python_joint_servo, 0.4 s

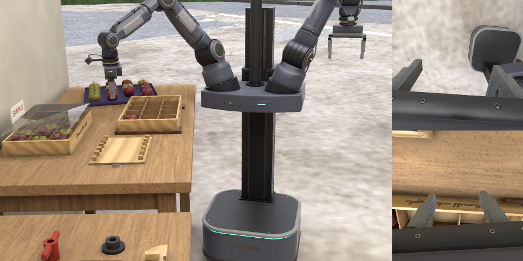R joints 24 31 -16 75 -9 63 32, 449 -524 106, 0 0 -100, -91 -40 0, 68. L joints -17 -20 -31 110 -30 84 -11, 253 400 251, 0 0 -100, 0 -100 0, 110. Torso joints 522. Base. Camera 2260 348 578, -91 -26 -31, -27 96 -3
right.servo_j([0.420, 0.536, -0.283, 1.315, -0.149, 1.095, 0.559])
right.gripper.move(0.068)
left.servo_j([-0.291, -0.355, -0.541, 1.919, -0.525, 1.462, -0.188])
left.gripper.move(0.110)
torso.move(0.522)
base.move(0.000, 0.000, 0.000)

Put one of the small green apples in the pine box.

right.servo_j([0.537, 0.485, -0.359, 1.330, -0.074, 1.088, 0.652])
